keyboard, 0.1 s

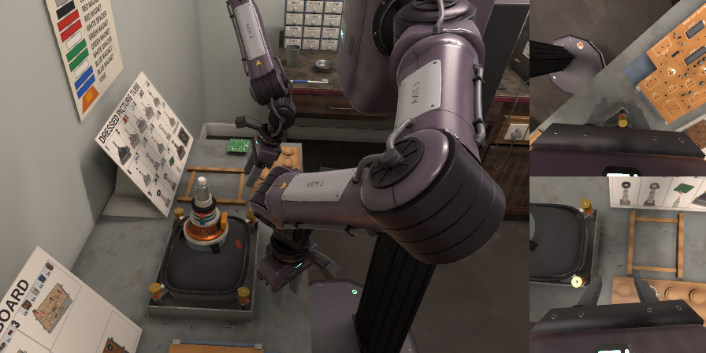R -28 696 898, -39 92 -4, -11 0 99, 57. L 55 675 493, 0 100 1, -74 0 -67, 38. Base. Camera 834, 1 61 79, 100 -2 0

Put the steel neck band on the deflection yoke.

R> d3 f5 w6 q3 j1
